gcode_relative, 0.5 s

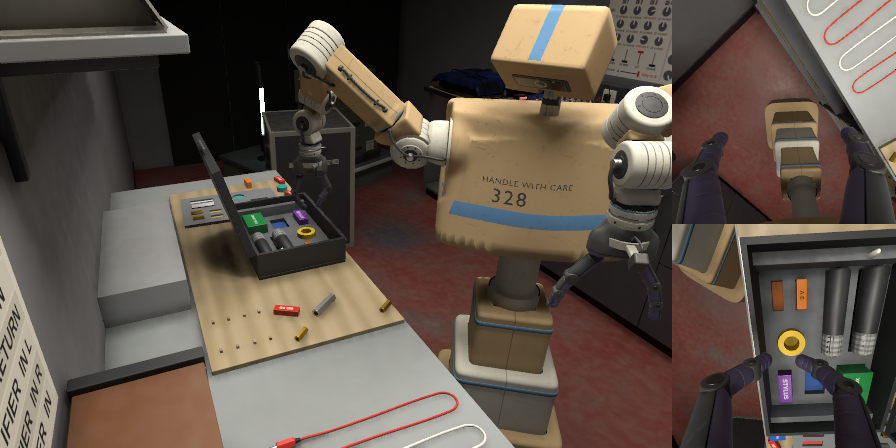R -78 -557 136, -1 -1 -100, 50 -87 0, 26, tips 0 -22 146, 0 21 146. L 407 61 228, 0 0 -100, 0 -100 0, 126, tips 0 75 146, 0 -74 147. Base. Camera 1109 -213 686, -87 -20 -45, -22 98 -1

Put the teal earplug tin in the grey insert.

T1 G91 G1 X-3.2 Y-1.9 Z-1.5 A0.3 B-0.3 C0.0 S26.3
T2 G91 G1 X-3.3 Y-1.6 Z0.9 A0.1 B-0.2 C0.0 S126.1
M100 (base) -76.8 -33.2 -9.9
